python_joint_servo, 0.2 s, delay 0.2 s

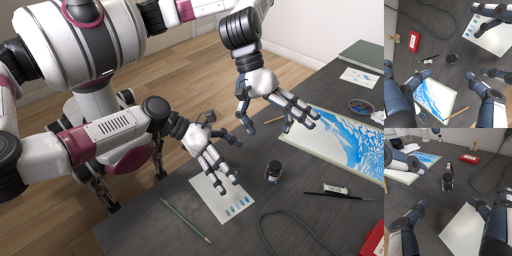R joints 125 17 78 111 18 58 -8, 711 119 808, 73 52 -45, 61 -79 8, 79, tips 0 -49 145, 23 98 133, 0 47 147, -23 102 129. L joints 148 45 78 109 78 72 -96, 744 186 890, 53 -4 -85, -82 -30 -49, 66, tips 0 43 144, 23 -102 129, 0 -41 146, -23 -102 130. Torso joints 21. Camera 943 -201 1296, -56 44 -70, 65 76 -4
right.servo_j([2.180, 0.296, 1.353, 1.937, 0.321, 1.009, -0.138])
right.gripper.move(0.079)
right.move_thumb(0.000, -0.049, 0.145)
right.move_index(0.023, 0.098, 0.133)
right.move_middle(0.000, 0.047, 0.147)
right.move_ring(-0.023, 0.102, 0.129)
left.servo_j([2.582, 0.784, 1.368, 1.899, 1.358, 1.264, -1.681])
left.gripper.move(0.066)
left.move_thumb(0.000, 0.043, 0.144)
left.move_index(0.023, -0.102, 0.129)
left.move_middle(0.000, -0.041, 0.146)
left.move_ring(-0.023, -0.102, 0.130)
torso.move(0.021)

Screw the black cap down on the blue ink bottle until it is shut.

right.servo_j([2.303, 0.308, 1.371, 1.987, 0.600, 1.037, -0.220])
right.move_thumb(0.000, -0.050, 0.145)
right.move_index(0.023, 0.103, 0.129)
right.move_ring(-0.023, 0.102, 0.130)
left.servo_j([2.609, 0.901, 1.351, 2.167, 1.097, 1.230, -1.469])
left.move_index(0.023, -0.102, 0.130)
left.move_ring(-0.023, -0.102, 0.129)
